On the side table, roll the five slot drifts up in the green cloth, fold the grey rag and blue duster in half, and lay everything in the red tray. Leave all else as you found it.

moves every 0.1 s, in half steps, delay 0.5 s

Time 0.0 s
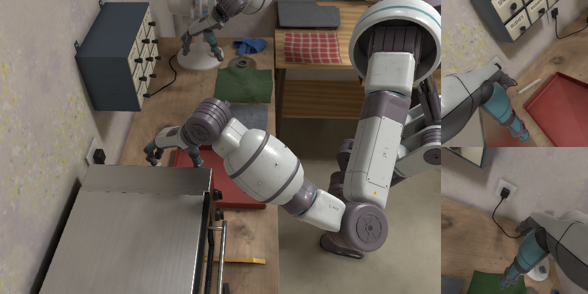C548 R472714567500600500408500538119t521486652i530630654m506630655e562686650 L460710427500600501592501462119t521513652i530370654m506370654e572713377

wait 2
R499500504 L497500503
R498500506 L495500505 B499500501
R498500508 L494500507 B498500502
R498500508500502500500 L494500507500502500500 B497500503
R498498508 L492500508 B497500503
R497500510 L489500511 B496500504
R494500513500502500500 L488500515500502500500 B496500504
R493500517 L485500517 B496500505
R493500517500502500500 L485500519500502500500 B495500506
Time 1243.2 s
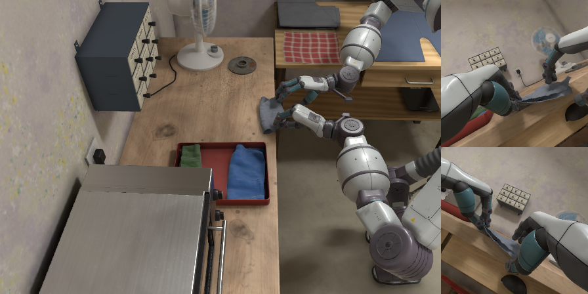C548 R551755538424562481437422496058t521519653i530597655m506597654e665706642 L542749509432564535562576481000t522453654i533438655m506439654e601730367

hold
hold
R489500501499500502500
R479502502499500504500
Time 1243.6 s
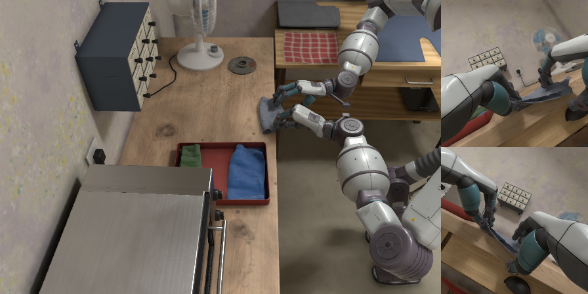C548 R548756536424562483437422497058t521519653i530597655m506597654e662709640 L542749509432564535562576481000t522453654i533438655m506439654e601730367

R475502501499500504500
R475500501499500504500
R479496501
R483494502
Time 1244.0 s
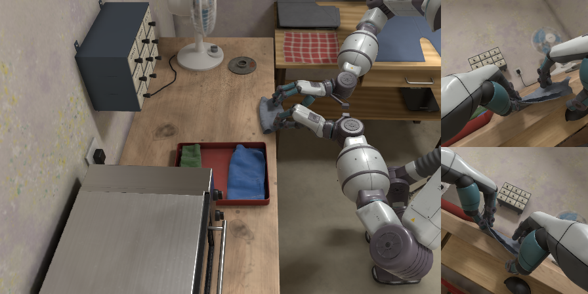C548 R547756536423562483437422497058t521519653i530597655m506597654e662709640 L542749509432564535562576481000t522453654i533438655m506439654e601730367

R489490503501500498500
R493486502
R495482505501500496500
R498482508502500494500
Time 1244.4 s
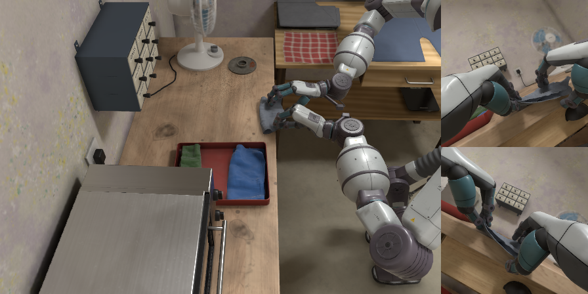C548 R542756536422560483440420498058t521519653i530597655m506597654e660711639 L542749509432564535562576481000t522453654i533438655m506439654e601730367

R499484512
R500488515499500496500
R499490520499500496500
R500494523499500496500
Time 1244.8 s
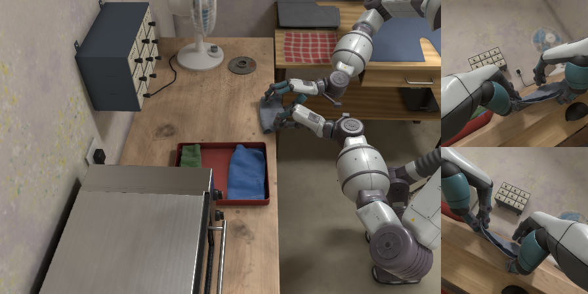C548 R540753537423561483438421498058t521519653i530597655m506597654e660709639 L542749509432564535562576481000t522453654i533438655m506439654e601730367

R502498523501500496500e505474514
R501500525
R501500521
R502500517
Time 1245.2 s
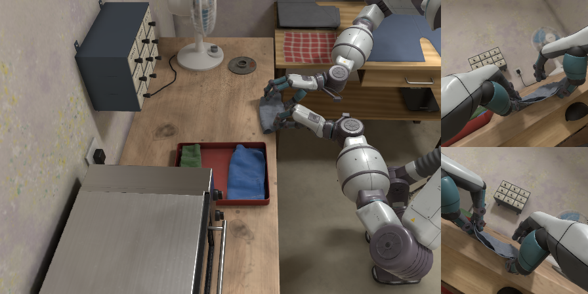C548 R540750540425564483435424498058t521519653i530597655m506597654e661705642 L542749509432564535562576481000t522453654i533438655m506439654e601730367

R501500513
R500500508
hold
R499500502
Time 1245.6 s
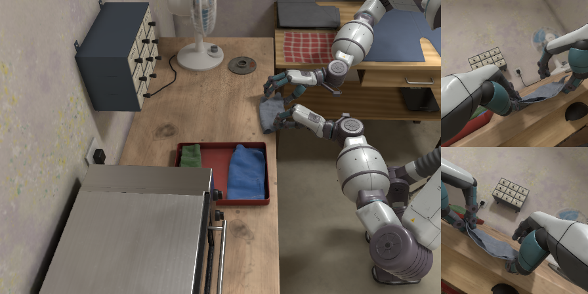C548 R540750545426565483434425497058t521519653i530597655m506597654e662701644 L542749509432564535562576481000t522453654i533438655m506439654e601730367

hold
hold
R502500499t500503500i500498500m500498500
Rt500506500i500495500m500495500
